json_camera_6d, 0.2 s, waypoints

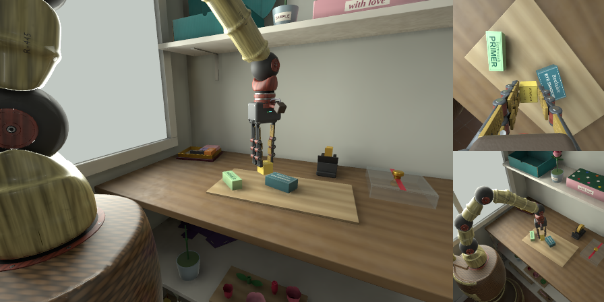R 121 23 698, 3 96 26, 91 -14 39, 36. Base. Camera 330, -2 -96 -27
{"arm": {"position": [0.121, 0.023, 0.698], "rotation": [-0.417, -0.223, 0.881, 0.908, -0.139, 0.395], "gripper": 0.036}, "base": [0.000, 0.000, 0.000]}

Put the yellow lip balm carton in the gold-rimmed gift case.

{"arm": {"position": [0.089, 0.006, 0.746], "rotation": [-0.510, -0.219, 0.832, 0.860, -0.164, 0.484], "gripper": 0.033}, "base": [0.000, 0.000, 0.000]}
